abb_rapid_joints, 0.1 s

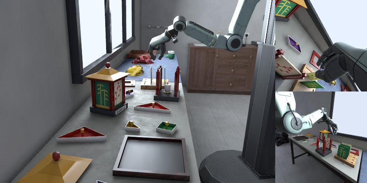R joints 1 9 106 -32 -81 6, 605 -129 246, -9 -41 -91, 94 -34 5, 15, tips 19 39 149, 30 73 150, 8 73 150, -13 49 79. Torso joints 826. Base. Camera 943 1405 515, -13 -94 -30, -99 14 0
MoveAbsJ [1.3,8.9,106.4,-31.7,-80.8,5.8], vmax, fine, tool0;
g_MoveTo 15.0;
Set_thumb [19.4,38.9,149.0];
Set_index [30.4,73.2,150.4];
Set_middle [8.4,72.9,149.9];
Set_ring [-13.3,48.6,79.4];
Set_torso [825.7];
Set_base [0.0,0.0,0.0];

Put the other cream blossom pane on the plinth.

MoveAbsJ [8.3,9.8,105.3,-27.2,-77.6,-1.6], vmax, fine, tool0;
g_MoveTo 15.8;
Set_thumb [19.4,38.7,149.1];
Set_index [30.4,73.3,150.4];
Set_middle [8.4,72.8,149.9];
Set_ring [-13.3,48.6,78.9];
Set_base [-0.1,0.0,0.0];
